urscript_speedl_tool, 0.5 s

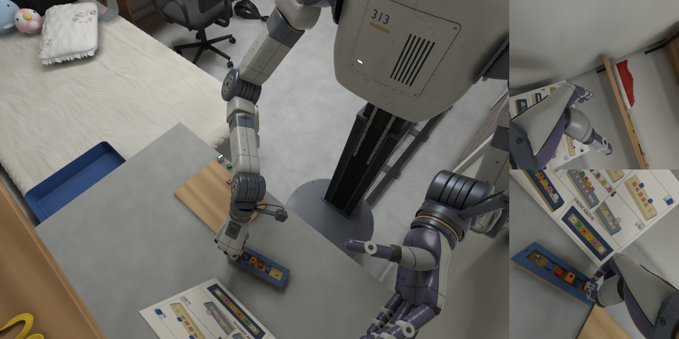R -71 808 231, 0 100 -1, -47 -1 -88, 3, tips 16 33 124, 16 58 126, 7 45 63, -10 43 55, -22 42 51. L 127 385 55, -97 -14 -18, -14 -26 95, 96, tips 15 12 123, 21 -106 124, 4 -106 125, -13 -107 122, -28 -104 102. Base. Camera 1642, -3 85 53, 100 3 0

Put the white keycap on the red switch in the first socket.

speedl(in_tool([-0.002, 0.000, 0.016, 0.00, 0.00, 0.00]), a=5) # right
rq_move(255) # right
set_thumb([0.000, 0.000, 0.000]) # right
set_index([0.000, 0.000, 0.000]) # right
set_middle([0.000, 0.000, 0.000]) # right
set_ring([0.000, 0.000, 0.000]) # right
set_little([0.000, 0.000, 0.000]) # right
speedl(in_tool([0.000, 0.000, 0.000, 0.00, 0.00, 0.00]), a=5) # left
rq_move(0) # left
set_thumb([0.000, 0.000, 0.000]) # left
set_index([0.000, 0.000, 0.000]) # left
set_middle([0.000, 0.000, 0.000]) # left
set_ring([0.000, 0.000, 0.000]) # left
set_little([0.000, 0.000, 0.000]) # left
set_base([0.000, 0.000, 0.000])
